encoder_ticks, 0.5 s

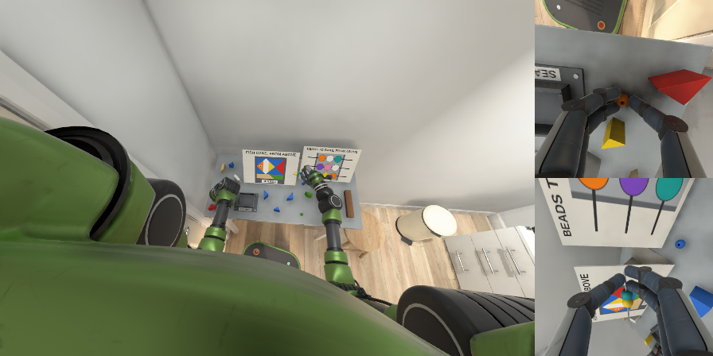R joints -12 -8 88 111 -28 69, 557 -20 149, 59 50 -64, -53 -36 -77, 0, tips 0 -7 146, 12 9 147, -12 9 147. L joints 13 -18 96 -41 -82 -81, 308 345 17, 0 1 -100, -25 97 1, 9, tips 0 14 146, 12 -13 146, -12 -12 147. Torso joints 813. Base. Camera 90 20 957, 42 14 -90, 32 -95 0
1911,1956,3044,3316,1733,2834,0,0,-7,146,12,9,147,-12,9,147,2191,1847,3141,1585,1112,1131,9,0,14,146,12,-13,146,-12,-12,147,813,0,0,2048

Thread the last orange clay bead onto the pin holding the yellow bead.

1912,1955,3045,3316,1733,2835,0,0,-3,144,12,6,145,-12,5,145,2220,1820,3249,1683,1082,1065,0,0,9,144,12,-9,146,-12,-11,145,813,0,0,2048
